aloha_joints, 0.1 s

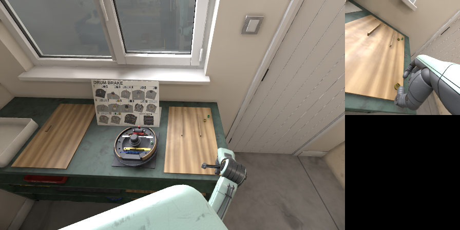R joints -38 -4 125 8 -84 -10, 395 304 44, 0 1 -100, 64 77 0, 17, tips 22 31 129, 23 81 130, 8 52 89, -13 48 79. Torso joints 625. Base. Head 70 48. Camera 57 74 804, 23 63 -74, 94 -34 0
[-0.663, -0.078, 2.186, 0.134, -1.472, -0.182, 0.14, 0.022, 0.031, 0.129, 0.023, 0.081, 0.130, 0.008, 0.052, 0.089, -0.013, 0.048, 0.079, 0.625, 0.000, 0.000, 0.000, 1.222, 0.837]

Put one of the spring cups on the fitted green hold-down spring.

[-0.641, -0.074, 2.178, 0.135, -1.470, -0.196, 0.14, 0.022, 0.031, 0.129, 0.023, 0.081, 0.130, 0.008, 0.052, 0.089, -0.013, 0.049, 0.079, 0.625, 0.000, 0.000, 0.000, 1.222, 0.837]
